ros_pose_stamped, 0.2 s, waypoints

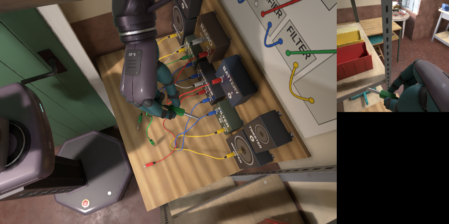R 475 -123 512, 40 -40 -83, -71 -71 0, 1, tips 15 35 124, 16 57 125, 7 45 63, -10 43 56, -22 42 51. Base. Camera 404 -233 892, 15 27 -95, 92 -38 4
pose: {position: {x: 0.4750, y: -0.1228, z: 0.5125}, orientation: {x: 0.883, y: -0.365, z: 0.273, w: 0.112}}
gripper: {position: 0.0009}
thumb: {thumb_x: 0.0151, thumb_y: 0.0352, thumb_z: 0.1243}
index: {index_x: 0.0159, index_y: 0.0571, index_z: 0.1254}
middle: {middle_x: 0.0066, middle_y: 0.0450, middle_z: 0.0629}
ring: {ring_x: -0.0103, ring_y: 0.0434, ring_z: 0.0556}
little: {little_x: -0.0220, little_y: 0.0418, little_z: 0.0510}
base: {forward: 0.0000, left: 0.0000, turn_left: 0.000}

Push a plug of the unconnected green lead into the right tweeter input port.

pose: {position: {x: 0.4577, y: -0.1122, z: 0.5241}, orientation: {x: 0.869, y: -0.397, z: 0.268, w: 0.122}}
gripper: {position: 0.0000}
thumb: {thumb_x: 0.0181, thumb_y: 0.0462, thumb_z: 0.1208}
index: {index_x: 0.0174, index_y: 0.0471, index_z: 0.1220}
ring: {ring_x: -0.0107, ring_y: 0.0430, ring_z: 0.0560}
little: {little_x: -0.0215, little_y: 0.0418, little_z: 0.0511}
base: {forward: 0.0001, left: 0.0000, turn_left: 0.000}
